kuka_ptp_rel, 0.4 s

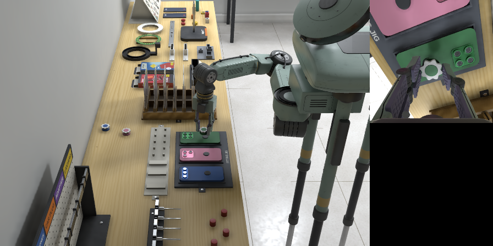R joints 98 95 -75 132 104 -97 -34, 521 -179 68, 1 0 -100, 94 -34 1, 36. Torso joints 618. Base. Camera 591 1365 1120, 0 -83 -55, -100 0 -1

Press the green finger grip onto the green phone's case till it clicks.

PTP_REL {A1 0.80, A2 0.18, A3 -0.04, A4 0.68, A5 0.18, A6 0.34, A7 -0.13}
GRIP(26.9)
